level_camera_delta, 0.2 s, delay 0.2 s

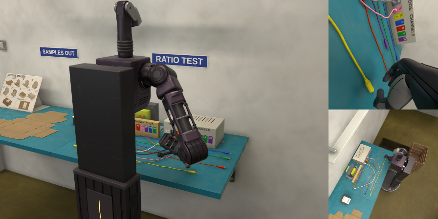R 133 686 1281, 50 84 -23, 42 0 91, 9, tips 14 24 91, 14 55 92, 5 37 62, -8 34 56, -18 33 51. Base. Camera 724, 0 30 95, 100 0 0

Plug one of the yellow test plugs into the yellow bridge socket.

R501507501500499500501t500499500i500500500m500500500r500500500l500500501 B500500500
